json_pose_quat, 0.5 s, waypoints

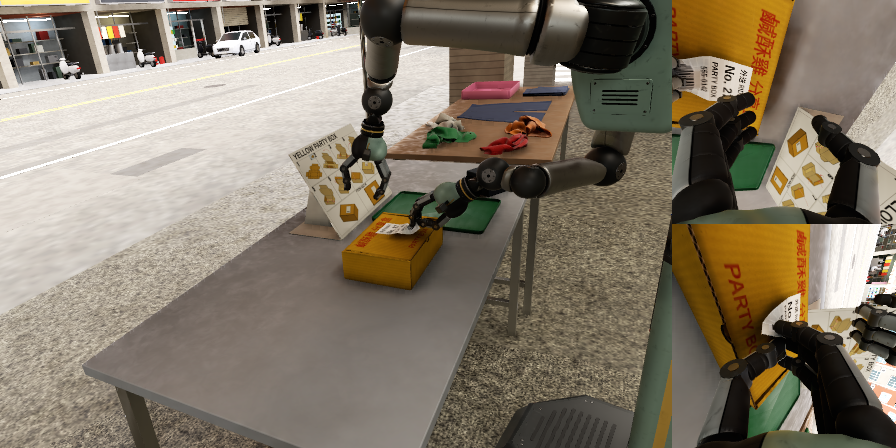R 479 130 118, 80 16 -58, 57 11 81, 0, tips 0 -7 144, 23 -1 144, 0 6 147, -23 -3 144. L 619 166 197, 19 10 -98, 88 42 22, 66, tips 0 42 145, 23 -41 146, 0 -41 147, -23 -41 147. Base. Camera -118 1133 614, 61 -69 -39, -77 -63 -9
{"right": {"position": [0.479, 0.130, 0.118], "rotation": [0.291, 0.565, 0.687, 0.353], "gripper": 0.000, "thumb": [0.000, -0.007, 0.144], "index": [0.023, -0.001, 0.144], "middle": [0.000, 0.006, 0.147], "ring": [-0.023, -0.003, 0.144]}, "left": {"position": [0.619, 0.166, 0.197], "rotation": [0.054, 0.532, 0.840, 0.096], "gripper": 0.066, "thumb": [0.000, 0.042, 0.145], "index": [0.023, -0.041, 0.146], "middle": [0.000, -0.041, 0.147], "ring": [-0.023, -0.041, 0.147]}, "base": [0.000, 0.000, 0.000]}

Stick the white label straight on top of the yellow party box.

{"right": {"position": [0.475, 0.130, 0.112], "rotation": [0.272, 0.574, 0.698, 0.331], "thumb": [0.000, 0.000, 0.141], "index": [0.023, -0.002, 0.143], "middle": [0.000, -0.009, 0.139]}, "left": {"position": [0.626, 0.154, 0.193], "rotation": [0.057, 0.532, 0.839, 0.100]}}
